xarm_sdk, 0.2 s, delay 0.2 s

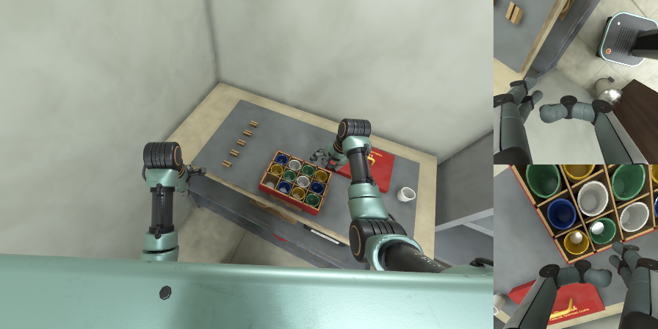R 538 -299 979, 0 2 -100, 73 68 1, 18, tips 0 25 99, 12 62 146, -12 60 147. L 402 215 1038, 7 0 -100, -98 -18 -7, 20, tips 0 -26 99, 12 -66 146, -12 -59 147. Base. Camera 122 2 1677, 52 2 -85, 4 -100 0
right.set_servo_cartesian([538.2, -299.4, 979.1, 179.3, -0.7, 133.2])
right.set_gripper_position(122)
right.move_thumb(0.0, 25.4, 98.6)
right.move_index(11.5, 61.7, 146.4)
right.move_middle(-11.5, 59.6, 146.6)
left.set_servo_cartesian([402.4, 214.6, 1037.8, -176.0, -0.8, -79.7])
left.set_gripper_position(132)
left.move_thumb(0.0, -25.8, 98.8)
left.move_index(11.5, -65.7, 146.1)
left.move_middle(-11.5, -59.2, 146.6)
base.move(0.0, 0.0, 0.0)

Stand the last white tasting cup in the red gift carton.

right.set_servo_cartesian([497.9, -408.0, 978.6, 179.7, -0.5, 114.5])
right.set_gripper_position(111)
right.move_thumb(0.0, 27.1, 101.5)
right.move_index(11.5, 61.4, 146.5)
right.move_middle(-11.5, 60.1, 146.6)
left.set_servo_cartesian([402.5, 214.8, 1037.8, -176.0, -0.9, -79.7])
left.set_gripper_position(125)
left.move_thumb(0.0, -26.8, 100.9)
left.move_index(11.5, -65.3, 146.1)
left.move_middle(-11.5, -59.0, 146.7)
base.move(-0.1, 0.1, 0.0)
